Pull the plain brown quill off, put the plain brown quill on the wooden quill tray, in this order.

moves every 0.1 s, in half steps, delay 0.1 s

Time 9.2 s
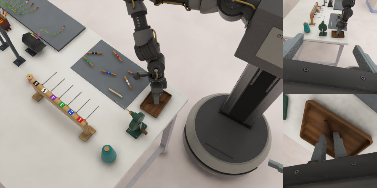C563 R524819404504594466491534594013e499721477 L606720320423537553561516577110e709731286

hold
R500496502
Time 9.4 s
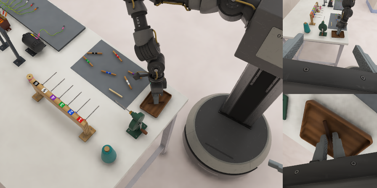C563 R524819404504594466491534594013e499721477 L606720320423537553561516577110e709731286

R498480504
R492458506
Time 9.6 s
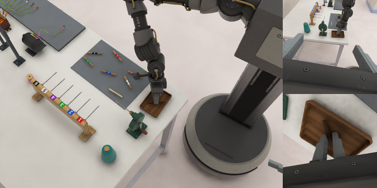C563 R525819404504594466491534594013e499721477 L606720320423537553561516577110e709731286

R486432510494500500500
R482414513488500500524
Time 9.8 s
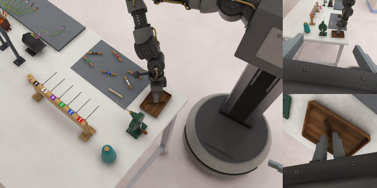C563 R524816405504594466491534594013e499719479 L605720320423537553561516577110e709731286

R475406517478500497500
R473408519474500497540
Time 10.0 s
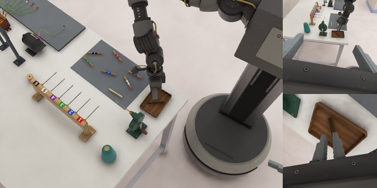C563 R521805406504592461492539592014e503711489 L605720319423537553561516577110e709731286

R475424517476500497540
R482442509482500499500
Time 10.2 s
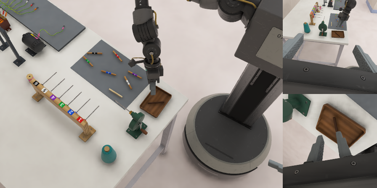C563 R519799408505589455492545589035e506708494 L606720320423537553561516577110e709731286

R490468504488500500500
hold
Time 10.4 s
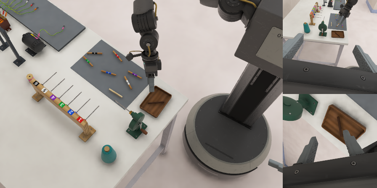C563 R517792409505586449492552585061e510704501 L606719320423537553561516577110e709731286

hold
hold
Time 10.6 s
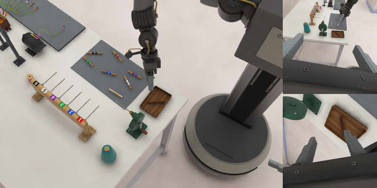C563 R517791409505585447492553585061e511704501 L606720320423537553561516577110e709731286

hold
hold
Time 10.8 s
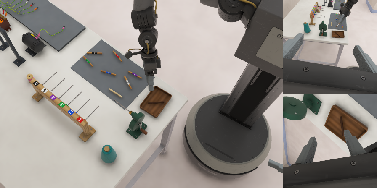C563 R517791409505585447492553584061e511704501 L606720320423537553561516577110e709731286

hold
hold
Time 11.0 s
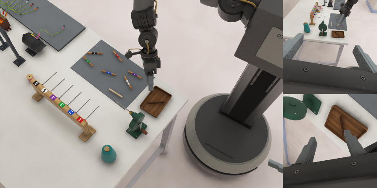C563 R517791409505585447492553584061e511704501 L606720320423537553561516577110e709731286

hold
hold
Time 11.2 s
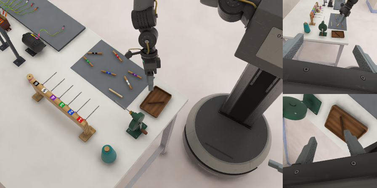C563 R517791409505585447492553585061e511704501 L606720320423537553561516577110e709731286

hold
hold
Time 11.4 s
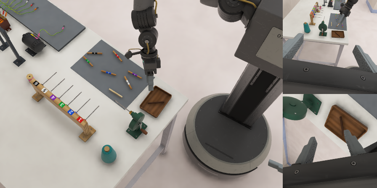C563 R517791409505585447492553585061e511704501 L606720320423537553561516577110e709731286

done
